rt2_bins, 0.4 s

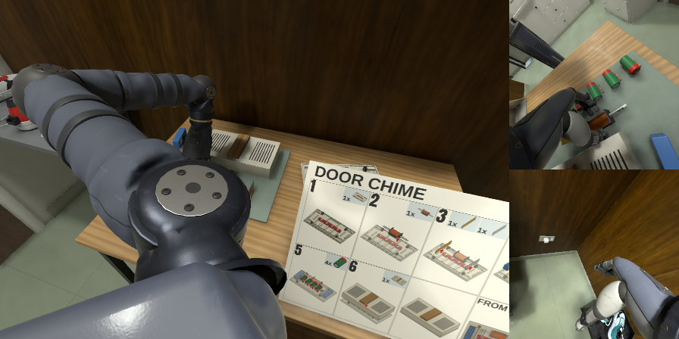R 630 -227 1122, 0 0 -100, 100 0 0, 96, tips 15 -12 123, 21 106 124, 4 106 125, -13 107 122, -28 104 102. L 117 631 823, 15 19 -97, 61 76 24, 34, tips 15 -22 125, 24 -72 125, 6 -71 125, -10 -40 66, -21 -39 60. Head 69 45. Camera 79 76 1333, 25 66 -71, 93 -36 0

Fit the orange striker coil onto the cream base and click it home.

0 128 128 128 128 128 128 0 128 128 128 128 128 128 128 128 128 128 128 128 128 128 128 128 129 123 128 128 128 165 128 128 128 128 128 128 128 128 128 128 128 128 128 128 128 128 128
